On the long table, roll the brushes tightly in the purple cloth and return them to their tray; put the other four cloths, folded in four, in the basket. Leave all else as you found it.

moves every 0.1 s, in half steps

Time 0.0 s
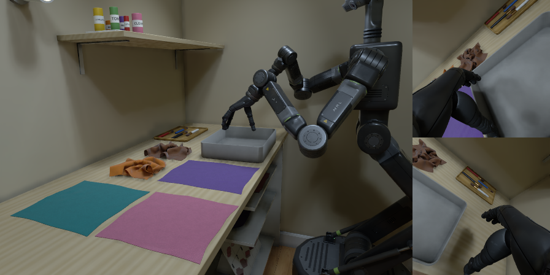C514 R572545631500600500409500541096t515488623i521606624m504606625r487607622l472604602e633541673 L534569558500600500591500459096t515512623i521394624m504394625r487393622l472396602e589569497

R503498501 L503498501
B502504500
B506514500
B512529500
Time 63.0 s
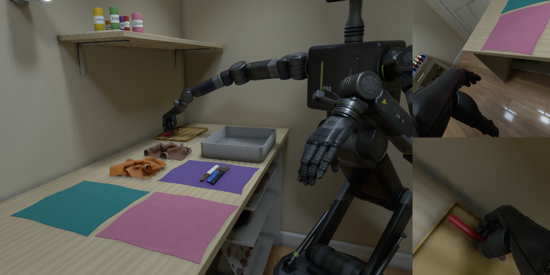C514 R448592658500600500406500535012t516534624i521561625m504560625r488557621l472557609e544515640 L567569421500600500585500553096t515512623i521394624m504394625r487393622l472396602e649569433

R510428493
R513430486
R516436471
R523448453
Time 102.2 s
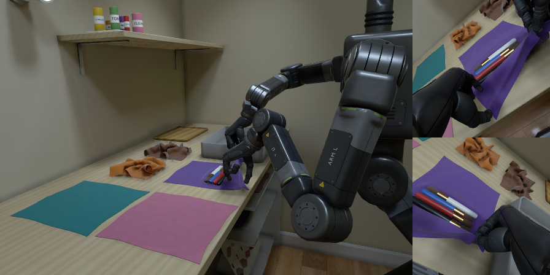C514 R529586523515597482409520536000t514543624i519553626m503551625r488547621l472549609e594519583 L524594477503600507589500455026t515482624i515425625m506457574r490460567l479461560e560585396

L499512498501492502500
L498512501501492502500
L498512501501490502500
L497512499501490502500
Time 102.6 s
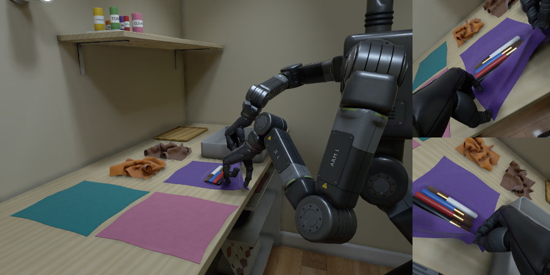C514 R529586523515597482409520536000t513543624i519553626m503551625r488547621l472549609e594519583 L523596477501600507592502461026t515482624i515425625m506457574r490460567l479461560e563586396

L497512499501490502500
L497510499501492502500
hold
hold
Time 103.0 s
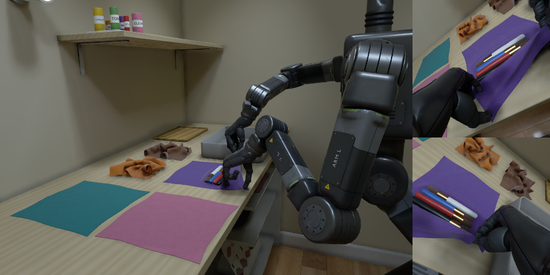C514 R529586523515597482409520536000t513543624i519553626m503551626r488547621l472549609e594519583 L523598477500600508594503466027t515482624i515425625m506457574r490460567l479461560e564586396

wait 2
Lt501494500i500505500
hold
Lt500495500
Lt500496500i500505500
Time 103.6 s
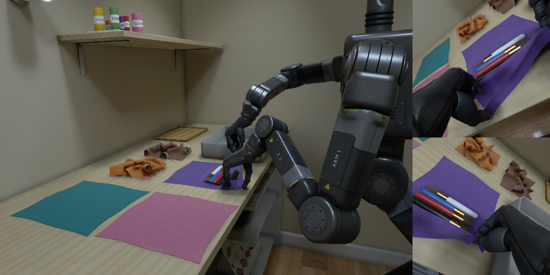C514 R529586523515597482409520536000t513543624i519553626m503551626r488547621l472549609e594519583 L523598477500600508594503466020t515478624i515429625m506457574r490460567l479461560e564586396

Lt500496500
Li500505500
Lt500496500i500505500
Lt500496500i500505500
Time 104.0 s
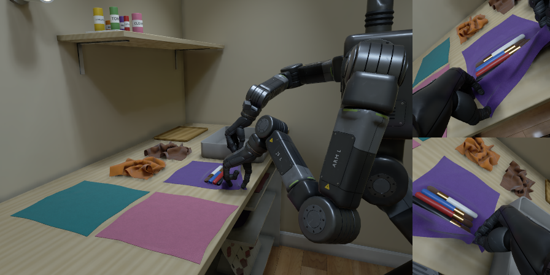C514 R529586523515597482409520536000t513543624i519553626m503551626r488547621l472549609e594519583 L523598477500600508594503466015t515475624i516433625m506457574r490460567l479461560e564586396

Lt500496500i500505500
Lt500496500i500505500
Lt500495500i500505500
Li501505500
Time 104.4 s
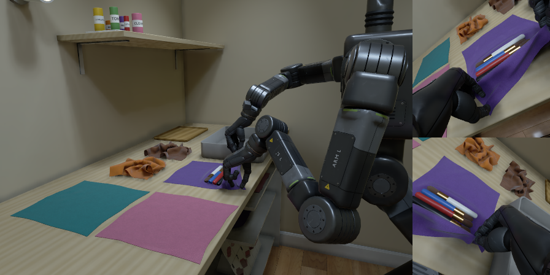C514 R529586523515597482409520536000t513543624i519553626m503551626r488547621l472549609e594519583 L523598477500600508594503466007t515471624i516440626m506457574r490460567l479461560e564586396

Lt500495500i501506500
Lt500495500i501506500
Lt499495500i500506500
Lt499495500i500506499
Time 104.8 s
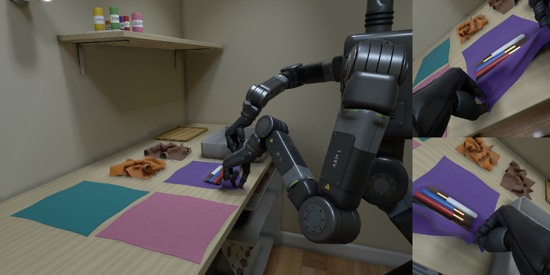C514 R529586523515597482409520536000t513543624i519553626m503551626r488547621l472549609e594519583 L523598477500600508594503466000t515465624i517447626m506457574r490460567l479461560e564586396

Lt500495500i501506498
Lt500495500
Lt500493500
Lt500493498i500505499m500500499r500500499l500500499
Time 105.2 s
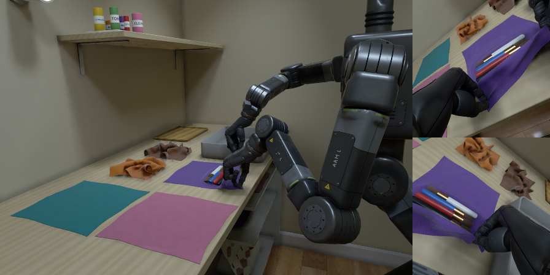C514 R529586523515597482409520536000t513543624i519553626m503551626r488547621l472549609e594519583 L523598477500600508594503466000t515463626i517450625m506457574r490460567l479461560e564586396

Lt501487495i501511496m500500497r500500497l500500497
Lt502483493i503516493l501500497
Lt502483494i503516493m500500497r500500497
Lm500500497r500500497l501499497
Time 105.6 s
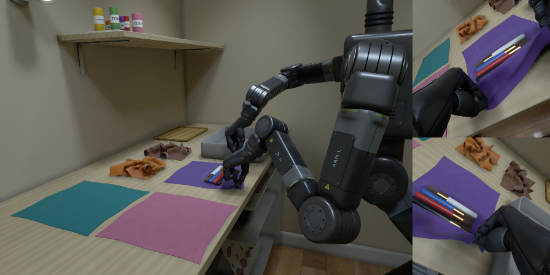C514 R529586523515597482409520536000t513543624i519553626m503551626r488547621l472549609e594519583 L523598477500600508594503466000t514461624i517453624m506457571r490460563l479461557e564586396

Lt503483494m500500497r500500497
Lm500500497r500500497l500500498
Lm500500497r500500497l500500498
Lm500500497l500500498
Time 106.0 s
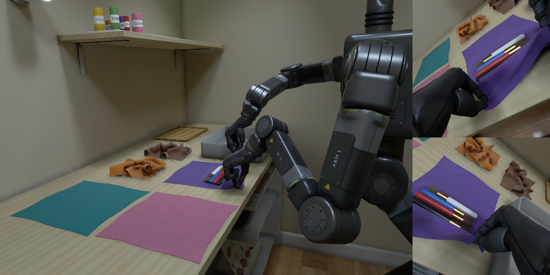C514 R529586523515597482409520536000t513543624i519553626m503551626r488547621l472549609e594519583 L523598477500600508594503466000t513460624i517452625m506457567r490460560l479460554e564586396

L497494499m500500497r500499497l500499498
L495484498499502498500m500500497l500499498
L493476499501504497500m500499498
L493472499500504496500r499499499l500499499
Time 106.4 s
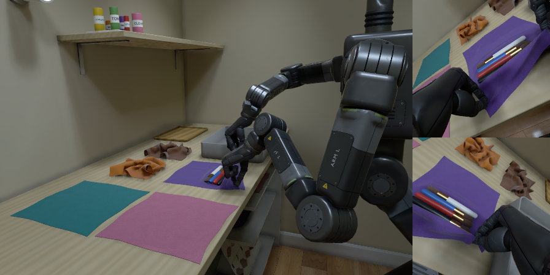C514 R529586523515597482409520536000t513543624i519553626m503551626r488547621l472549609e594519583 L522596477501600507594502465000t513460624i517452625m506456564r490459557l478459552e563586397

L488472498500504496500m500499499
L480472500499504494500r500498499
L477476501498504490500
L473480503497504488500i502513495e460488524
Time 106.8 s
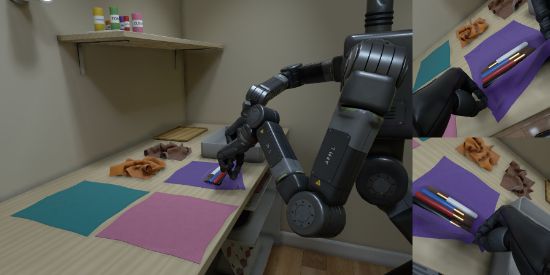C514 R529586523515597482409520536000t513543624i519553626m503551626r488547621l472549609e594519583 L519591477506600507592497462000t513460624i517452625m506455563r490457556l478458551e558585401

L469482505497502488500e461486521
L469484505497502488500t503492498i501505498m500499498r499499498l500499499
L471486504497502488500t502498499i500499500m500500502r499500501l501500501
L475488502496502491500t502497499i500501500m500501505r500502504l501502504
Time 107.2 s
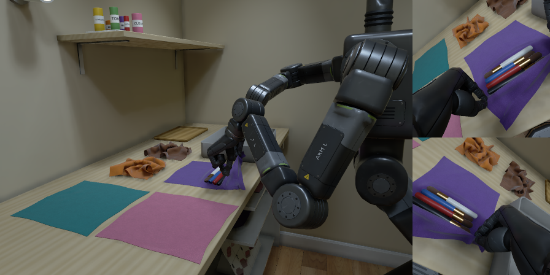C514 R529586523515597482409520536000t513543624i519553626m503551626r488547621l472549609e594519583 L513588478515599505591488461000t513460624i517450625m506455562r490457555l478458551e551582405

L477488503496502491500t502495498i501503499r500502505l501502504
L480490504497502493500i501504499m500501503
L487494501
Lt502496499m500500501
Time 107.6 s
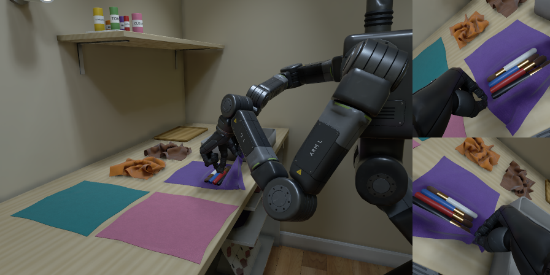C514 R528586523515597482409520536000t513543624i519553626m503551626r488547621l472549609e594519583 L509586479520598502590483460000t513459624i518449626m506456567r490459560l479460554e547580408

hold
hold
L508500499501500502500t501498499i500500499m500500501r500500501l500500501
L514502496502498504500t501508500i499490501m500500503r500500502l500500502
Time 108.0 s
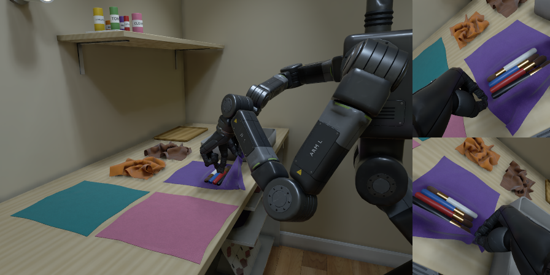C514 R528586523515597482409520536000t513543624i519553626m503551626r488547621l472549609e594519583 L510586478519598502590484460000t513461624i518450625m506456568r490459561l478460555e547580408

L520504496501498506500t501519500i498479502m500500505r500499503
L520504496501496508500t501521500i498478501m500500505r500499503l500500502
L522504495501496508500t500514500i498480500r500500502
L522506495500496509500i498487498r500500502l500500502
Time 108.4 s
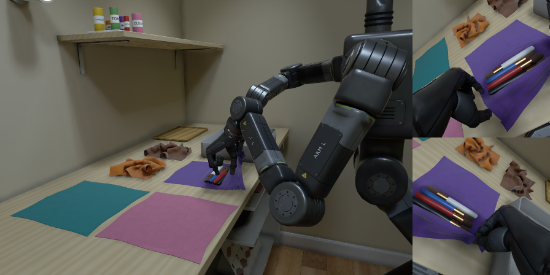C514 R529586523515597482409520536000t513543624i519553626m503551626r488547621l472549609e594519583 L513587478514599504592488462023t514480624i516430627m506456574r490458564l478460557e550582406

L524506494500496509500i499495498r500501501
L524506496500498511500r500501501
L524506496500498511500r500501501
L524508496501496508500l501501501
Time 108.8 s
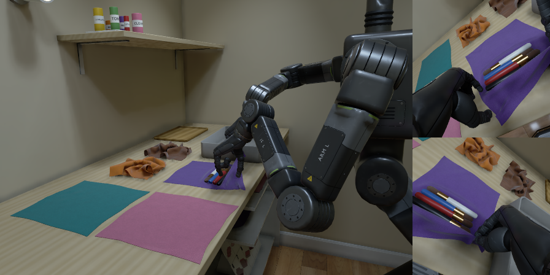C514 R529586523515597482409520536000t513543624i519553626m503551626r488547621l472549609e594519583 L517589477507600504593495464027t514482624i515425625m506456574r490459565l478460559e554583403

L523512497501496506500t501499500
L518514497501498506500i500501500
L513516499
L506516499
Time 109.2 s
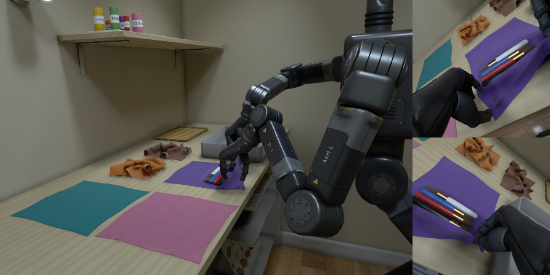C514 R529586523515597482409520536000t513543624i519553626m503551626r488547621l472549609e594519583 L521592477503600504594499465026t515481624i515425625m506456574r490459566l479461560e558585401

L504516498
L504514498
hold
L502502499
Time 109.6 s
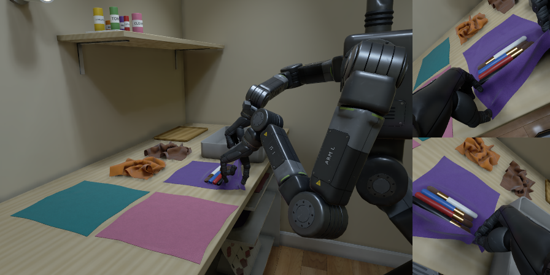C514 R529586523515597482409520536000t513543624i519553626m503551626r488547621l472549609e594519583 L521595477503600504594499465026t515481624i515425625m506456574r490459566l479461560e559585400

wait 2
L500504500
L500510500
L501514497
L501514497
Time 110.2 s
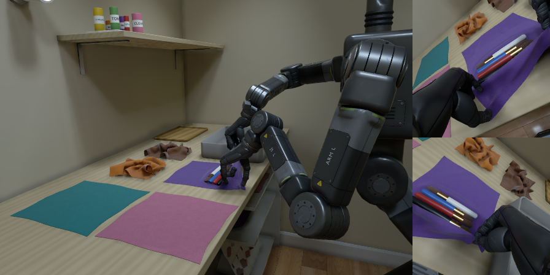C514 R529586523515597482409520536000t513543624i519553626m503551626r488547621l472549609e594519583 L521597477503600504594498465026t515481624i515425625m506456574r490459566l479461560e560585399

L499514498
L500512500
hold
hold
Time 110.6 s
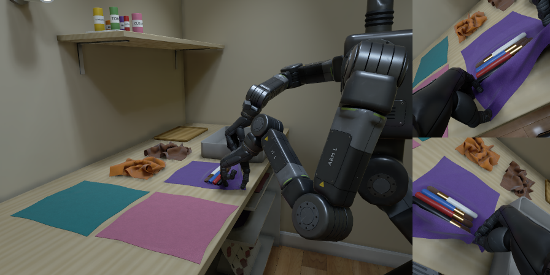C514 R529586523514597482409520536000t513543624i519553626m503551626r488547621l472549609e594519583 L521598477502600505594499465025t515481624i515426625m506456574r490459566l479461560e561586398

Lt500498500i500502500
Lt500492500i500508500
Lt500488500i500511500
Lt500492500i500509500
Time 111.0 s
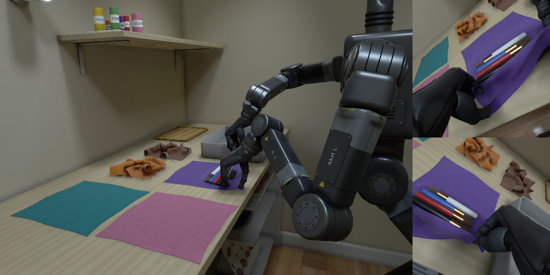C514 R529586523515597482409520536000t513543624i519553626m503551626r488547621l472549609e594519583 L521598477502600505594500465013t515473624i515433626m506456574r490459566l479461560e561586398

Lt501490498i502511498m500500499r500500499l500500499
Lt502480493i503521493m500500497r500500497l500500497
Lt502474490i504526489l501500497
Lt502480492i503518492m500500497r500500497
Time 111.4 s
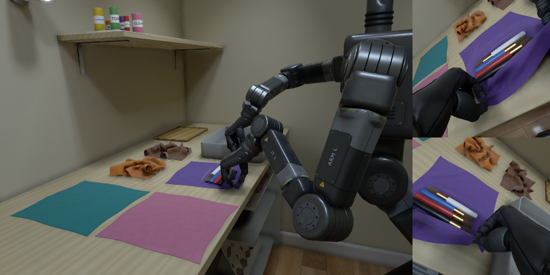C514 R529586523515597482409520536000t513543624i519553626m503551626r488547621l472549609e594519583 L521599477503600504594499465000t516460621i522447622m506456571r490460563l479461557e561586398

Lt501484494i500515493m500500497r500500497l501499498
Lt502487495i497513494m500500497l501499498
Lt505488496i502513495m500500497r500500497l500500498
Lt505492498i502509497m500500497l500500498
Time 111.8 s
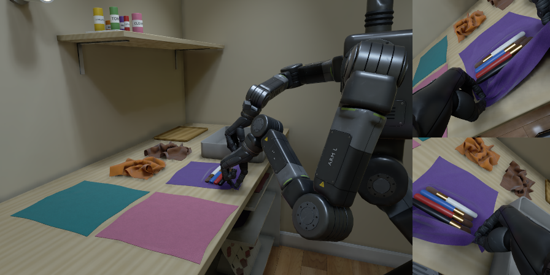C514 R529586523515597482409520536000t513543624i519553626m503551626r488547621l472549609e594519583 L521599477503600504594499465000t512460621i517446623m506456567r490460560l479460554e561586398

Lt504496500i501505499m500500497r500499497l500500498
Lt505489497i502511496m500500497l500499498
Lt506480492i503519491m500499498
Lt506479491i504520490m500499498r500499499l500499499
Ll500499499
